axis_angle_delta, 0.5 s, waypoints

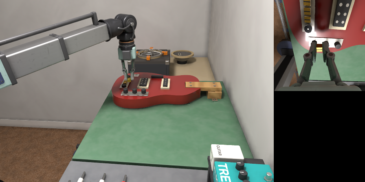R 634 -503 125, -1 0 -100, 11 -99 0, 14. Base. Camera -322 -708 526, 88 16 -44, 16 -99 -5

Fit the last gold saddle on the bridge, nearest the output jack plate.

position: 10.7 3.3 0.1; rotation: 0.05 -0.05 -1.00 5.8; gripper: 0.0
